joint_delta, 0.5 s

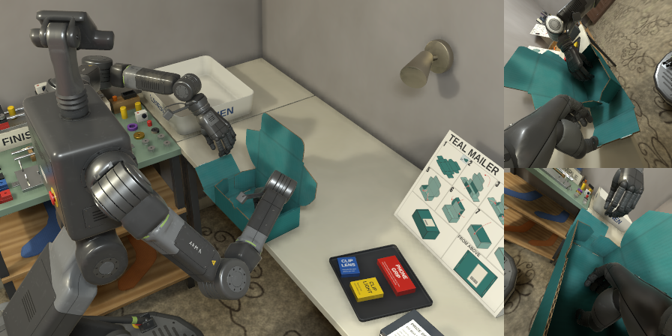R joints 32 20 -34 91 57 -77 -43, 454 -62 767, 1 1 -100, 23 97 1, 44, tips 15 18 124, 21 77 125, 4 77 125, -12 77 121, -27 79 109. L joints 64 59 -72 112 79 -55 -31, 440 195 866, 19 13 -97, -25 97 8, 26, tips 15 -26 124, 21 -67 125, 4 -68 125, -12 -68 122, -28 -73 109. Torso joints 285. Base. Camera -191 -1135 1894, 39 69 -60, 86 -51 -2

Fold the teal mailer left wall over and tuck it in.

R487503504487507516478508t496492501i500500500m500500500r500500500l500501500 L516501509430608416508501t500501500i500500500m500500500r500500500l500503500 B500500500
